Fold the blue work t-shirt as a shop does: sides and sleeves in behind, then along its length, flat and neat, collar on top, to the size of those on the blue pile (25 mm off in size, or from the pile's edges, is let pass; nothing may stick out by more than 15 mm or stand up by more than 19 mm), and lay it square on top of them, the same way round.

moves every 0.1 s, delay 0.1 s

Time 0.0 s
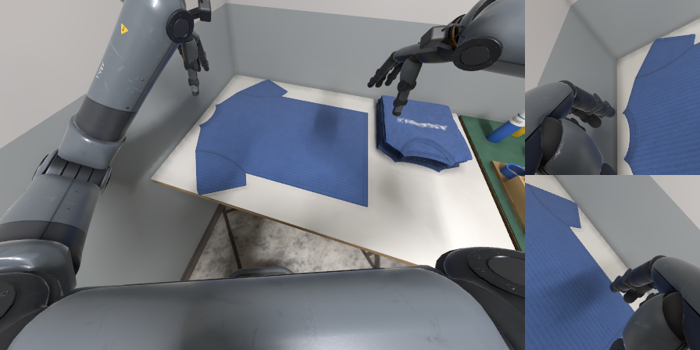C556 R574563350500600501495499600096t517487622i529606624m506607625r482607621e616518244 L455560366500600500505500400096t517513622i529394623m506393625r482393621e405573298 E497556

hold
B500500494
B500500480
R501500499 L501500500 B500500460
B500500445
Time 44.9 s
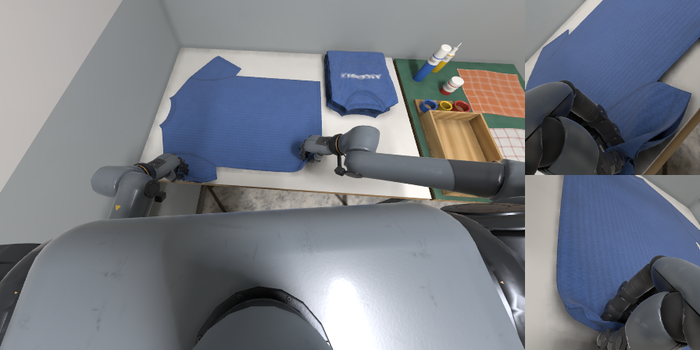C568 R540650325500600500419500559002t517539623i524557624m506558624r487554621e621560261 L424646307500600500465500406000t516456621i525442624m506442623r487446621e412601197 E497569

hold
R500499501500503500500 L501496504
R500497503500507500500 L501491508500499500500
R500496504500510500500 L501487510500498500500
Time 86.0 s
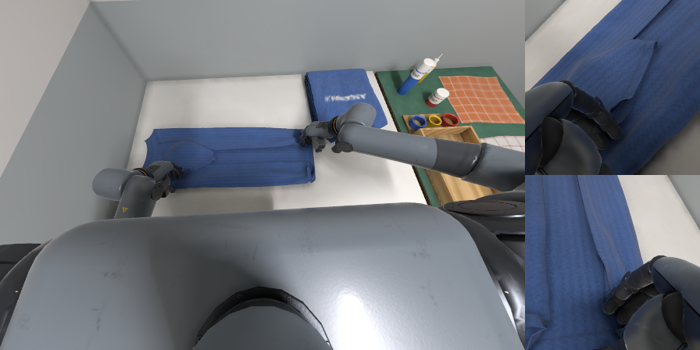C568 R546651339508599494423510563040t517519624i526575625m506575625r485575621e617566268 L417651301499599486490486401039t517481624i526425625m506425625r485425621e413601196 E497569

R507500493 L499500489
hold
hold
R500501500
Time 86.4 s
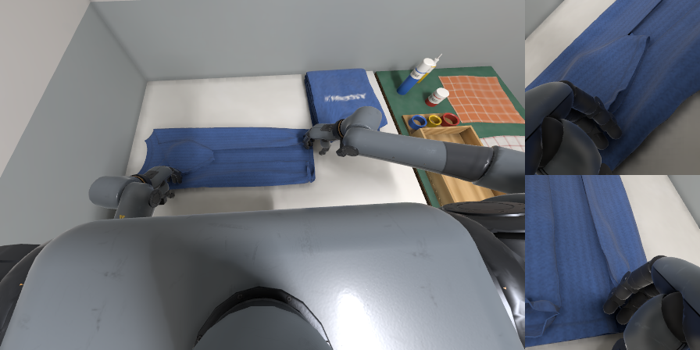C568 R548651336508599493423510563040t517519624i526575625m506575625r485575621e619564265 L417651297499599486490486401039t517481624i526425625m506425625r485425621e415599191 E497569

hold
hold
R500495499500498500500 L499493501502499500500
R500490498500495500500 L497486502504498500500
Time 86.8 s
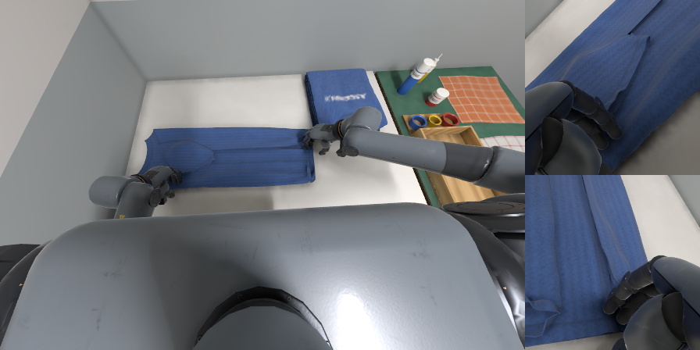C568 R548651336508599493423511563040t517519624i526575625m506575625r485575621e619564265 L417650297499599486490486401039t517481624i526425625m506425625r485425621e415599192 E497569

R500487497500494500500 L496483503505498500500
R500487496500493500500 L494485504504497500500
R499489494500492500500 L491489508503497500500
R499491492500491500500 L488494511503496500500
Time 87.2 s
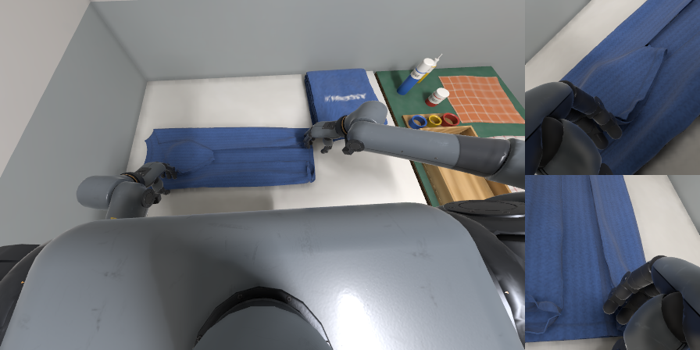C568 R548646335509599495417510555040t517519624i526575625m506575625r485575621e620559265 L415644299499600493494493400039t517481624i526425625m506425625r485425621e416598190 E497569

R497492490500490500500 L484496514502496500500
R494493487499490500500 L480496518502496500500
R492495484499489500500 L477497521502496500500
R490495484500489500500 L476498523502495500500
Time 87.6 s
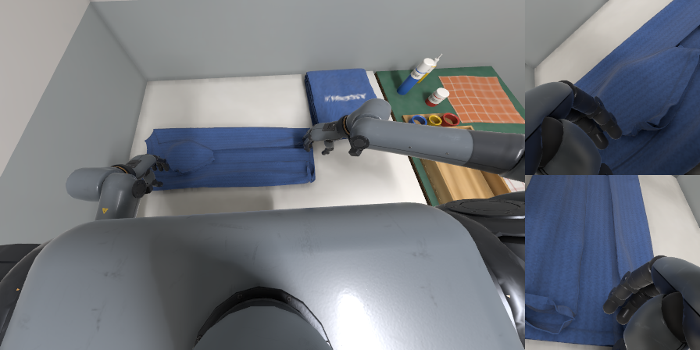C568 R546642329510599496410511542040t517519624i526575625m506575625r485575621e620554265 L407642306500600496500496400039t517481624i526425625m506425625r485425621e414601195 E497569

R489496483500489500500 L476498524503495500500
R490498484499489500500 L478499524503496500500
R491500485499489500500 L482501524502496500500
R491502487500490500500 L486503523501497501500
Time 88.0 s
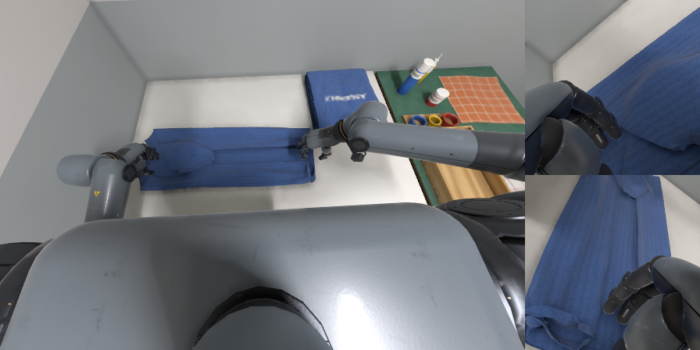C568 R542641323510599498404511527040t517519624i526575625m506575625r485575621e621553265 L398641317500600500506499400039t517481624i526425625m506425625r485425621e410605204 E497569

R492503488500490501500 L489506521501497501500
R493504489500490501500 L490509519
R493505491500491500500 L491512518501498500500
R493505492499493500500 L492512516501498500500
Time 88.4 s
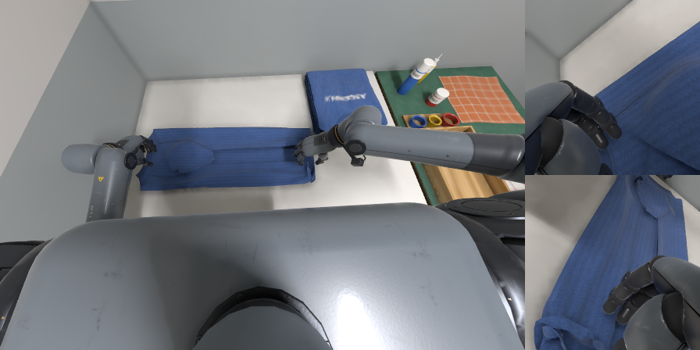C568 R538643318510599499401510512040t517519624i526575625m506575625r485575621e620554266 L393644326500600500510500401039t517481624i526425625m506425625r485425621e407608213 E497569

R494505493499494500500 L494512514501498500500
R495505494500494500500 L495510511
L497506506
hold
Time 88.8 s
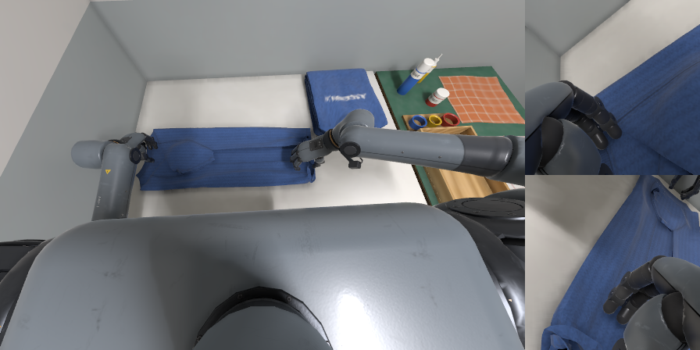C568 R536645315510599500401510503040t517519624i526575625m506575625r485575621e619557267 L390649331500600501512501401039t517481624i526425625m506425625r485425621e407610219 E497569

R500500499
hold
hold
R503501497 L500501500
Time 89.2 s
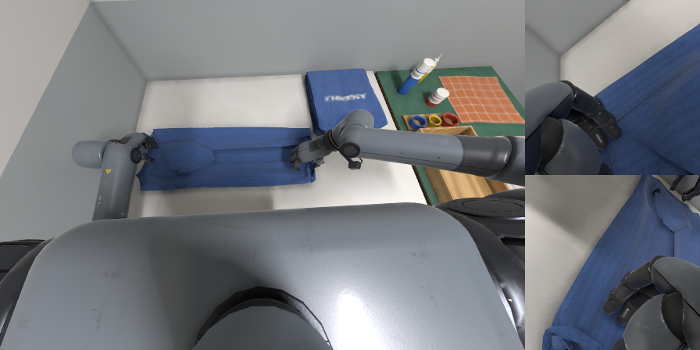C568 R536645315510599500401510503040t517519624i526575625m506575625r485575621e619557268 L390649332500600501512501401039t517481624i526425625m506425625r485425621e407610219 E497569

R505502494500499500500 L500503500
R507503492500498500500 L500505500
R507504492 L500505500
R506506493500498500500 L500506500
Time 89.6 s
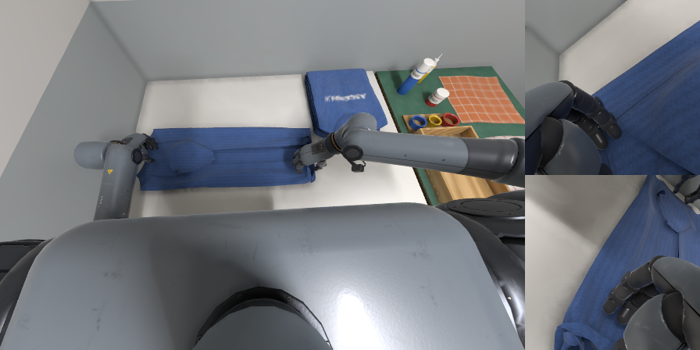C568 R538646312510599500401510501040t517519624i526575625m506575625r485575621e620556266 L390651332500600501512501401039t517481624i526425625m506425625r485425621e407610219 E497569

R505507494 L500506500
R504508496 L500506500
R503509497 L500506500
R502509498 L500505500
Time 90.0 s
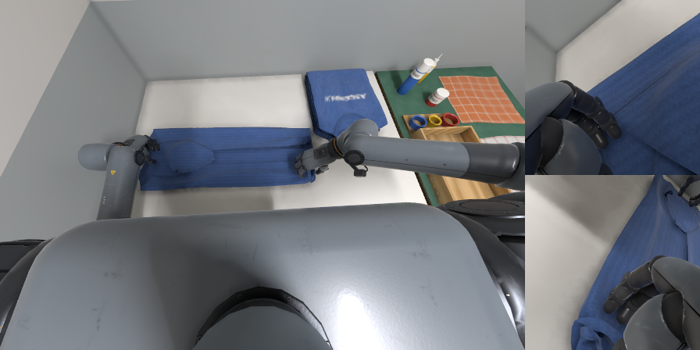C568 R540649310510599501401510500040t517519624i526575625m506575625r485575621e621555265 L390654332500600501512501401039t517481624i526425625m506425625r485425621e408610219 E497569

R501508498e498503503 L500503500
R500505499 L500503500
hold
hold
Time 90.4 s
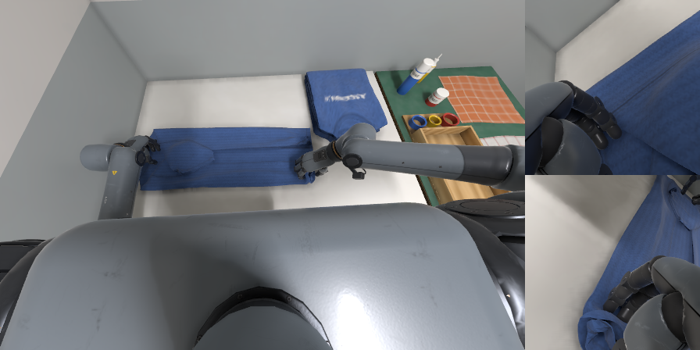C568 R540652310510599500401510500040t517519624i526575625m506575625r485575621e620556265 L390654332500600502512502401040t517482624i526425625m506425625r485425621e408610220 E497569

Ri500499500
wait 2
R503500501
R507500501
R509501500
R509501500
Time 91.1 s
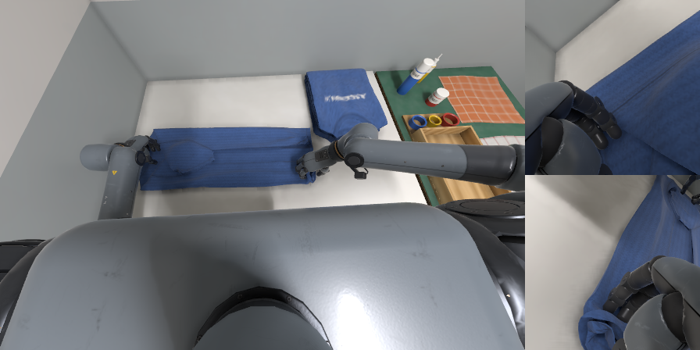C568 R542652310510599501401510500040t517519624i526575625m506575625r485575621e620555265 L390654332500600502512502401040t517482624i526425625m506425625r485425621e408610220 E497569

R508500501
R508500501
R509500500m500499499
R509501500
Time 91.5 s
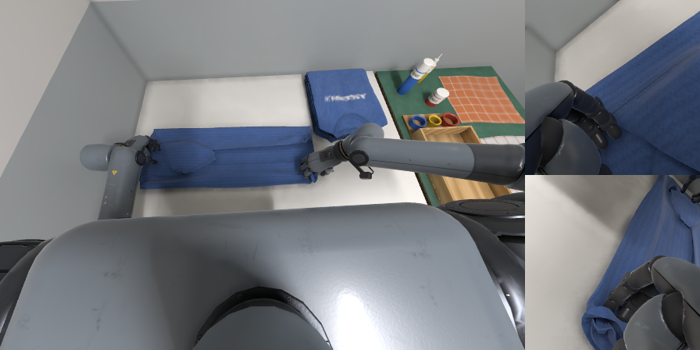C568 R546652310510599501401510500040t517519624i526575625m506575625r485575621e621553264 L390654332500600502512502401040t517482624i526425625m506425625r485425621e408610220 E497569

R508501501 Li500500501
R509500501
R509500500m500500501
R509500500
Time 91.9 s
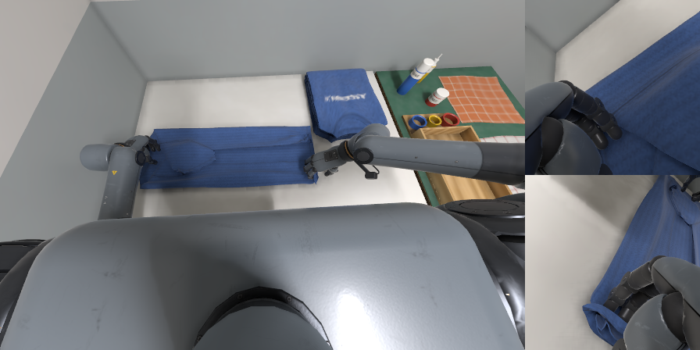C568 R550652310510599501401510500040t517519624i526575625m506574624r485575621e621551262 L390654332500600502512502401040t517482624i526426625m506425625r485425621e408610220 E497569

R508500501 Lt500499500i500499500
R509500501i500498500
R509501501m500500499
R508501500 Li500499499
